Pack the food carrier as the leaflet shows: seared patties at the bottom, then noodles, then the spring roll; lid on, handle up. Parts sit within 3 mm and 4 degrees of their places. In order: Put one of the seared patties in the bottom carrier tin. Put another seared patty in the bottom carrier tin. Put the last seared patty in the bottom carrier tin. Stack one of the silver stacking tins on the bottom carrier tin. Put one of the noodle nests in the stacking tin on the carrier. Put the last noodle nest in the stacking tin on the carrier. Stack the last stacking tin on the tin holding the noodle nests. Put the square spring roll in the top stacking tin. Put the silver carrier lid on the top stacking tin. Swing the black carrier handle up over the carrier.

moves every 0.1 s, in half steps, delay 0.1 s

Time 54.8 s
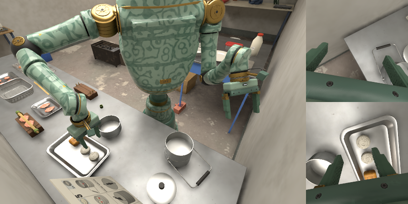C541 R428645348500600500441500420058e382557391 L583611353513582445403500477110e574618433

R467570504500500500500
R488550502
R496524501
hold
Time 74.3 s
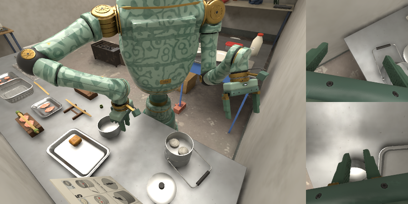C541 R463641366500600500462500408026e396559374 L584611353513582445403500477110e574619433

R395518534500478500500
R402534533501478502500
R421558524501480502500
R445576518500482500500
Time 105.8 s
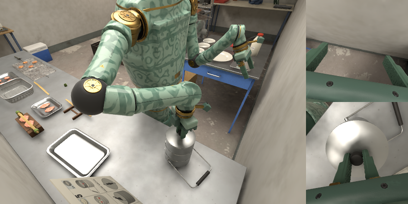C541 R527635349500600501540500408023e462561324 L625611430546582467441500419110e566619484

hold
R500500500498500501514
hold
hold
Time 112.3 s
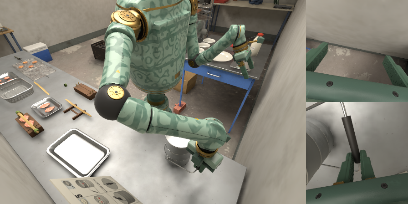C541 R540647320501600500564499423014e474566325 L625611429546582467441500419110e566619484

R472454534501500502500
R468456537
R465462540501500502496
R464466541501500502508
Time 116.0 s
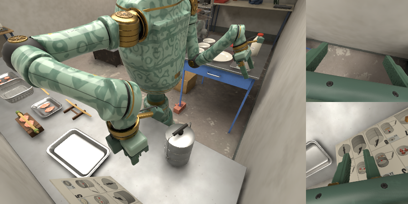C541 R481604305500600501564500423026e421542342 L625611429546582467441500419110e566619484

hold
hold
hold
hold
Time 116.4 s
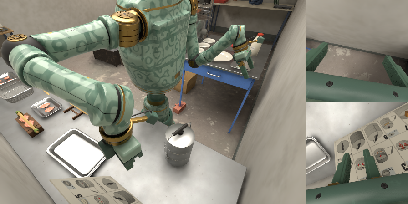C541 R479604303500600500564500423026e420542343 L625611430546582467441500419110e566619484

hold
hold
hold
hold
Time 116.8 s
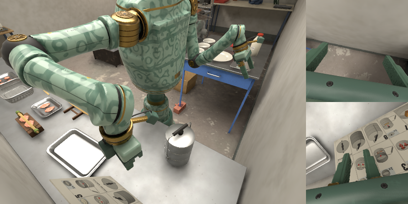C541 R479604303500600500564500423026e420542343 L625611430546582467441500419110e566619484

hold
hold
hold
hold
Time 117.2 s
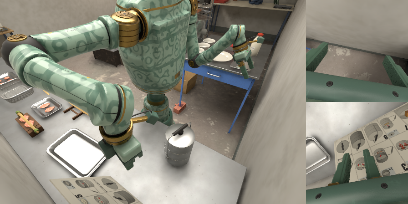C541 R479604303500600500564500423026e420542343 L625611430546582467441500419110e566619484

done
